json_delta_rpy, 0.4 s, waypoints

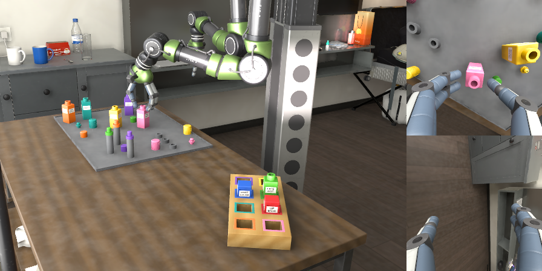R 225 -540 120, 26 -58 -77, 31 -71 63, 126, tips 0 -75 146, 12 74 147, -12 74 147. L 448 64 89, -2 2 -100, 82 -57 -2, 46, tips 0 32 146, 12 -31 147, -12 -32 146. Base. Camera 430 1627 574, -12 -92 -36, -99 12 2

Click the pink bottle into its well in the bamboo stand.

{"right": {"position": {"x": 0.2, "y": -0.1, "z": -0.1}}, "left": {"position": {"x": -0.2, "y": -0.4, "z": -18.5}, "rotation": {"roll": 0.0, "pitch": 0.2, "yaw": 0.0}, "thumb": {"thumb_x": 0.0, "thumb_y": 0.1, "thumb_z": 0.0}, "index": {"index_x": 0.0, "index_y": -0.5, "index_z": -0.1}, "middle": {"middle_x": 0.0, "middle_y": -0.1, "middle_z": -0.1}}, "base": {"forward": -0.1, "left": 0.0, "turn_left": 0.0}}
